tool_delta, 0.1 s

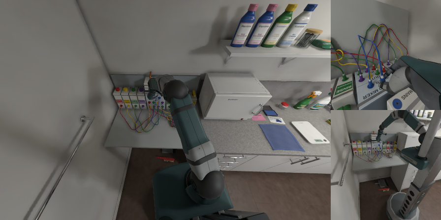R -84 666 731, 37 67 64, -78 60 -17, 2, tips 15 36 123, 16 61 125, 7 45 63. Base. Head -10 49. Camera 1790, 0 76 65, 100 0 0

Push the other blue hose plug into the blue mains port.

R455499498498496486498t504527487i505473487m500500500 B500500500
